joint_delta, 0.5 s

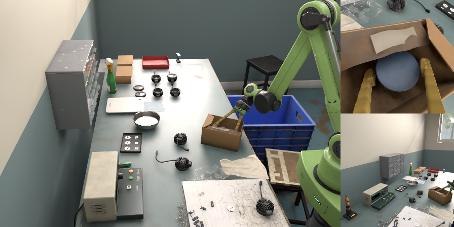R joints 63 34 161 45 90 60, 441 -383 33, 61 32 -72, 72 -61 34, 96. Torso joints 186. Camera 847 888 967, -9 -84 -53, -100 9 2

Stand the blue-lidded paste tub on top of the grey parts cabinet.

R500500500500500500474
